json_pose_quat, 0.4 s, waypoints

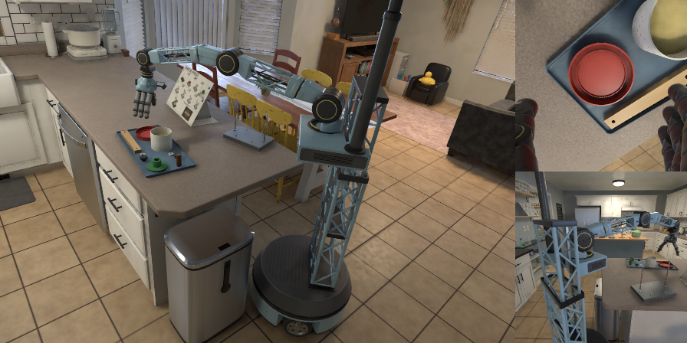R 1005 -191 173, 6 1 -100, -1 100 1, 152, tips 0 -92 176, 30 90 178, 0 90 178, -30 90 178. Base. Camera 248 1515 923, 6 -85 -52, -99 -13 10
{"arm": {"position": [1.005, -0.191, 0.173], "rotation": [0.030, -0.007, 1.000, 0.005], "gripper": 0.152, "thumb": [0.000, -0.092, 0.176], "index": [0.030, 0.090, 0.178], "middle": [0.000, 0.090, 0.178], "ring": [-0.030, 0.090, 0.178]}, "base": [0.000, 0.000, 0.000]}

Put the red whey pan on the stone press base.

{"arm": {"position": [1.007, -0.190, 0.069], "rotation": [0.036, -0.007, 0.999, 0.003]}}
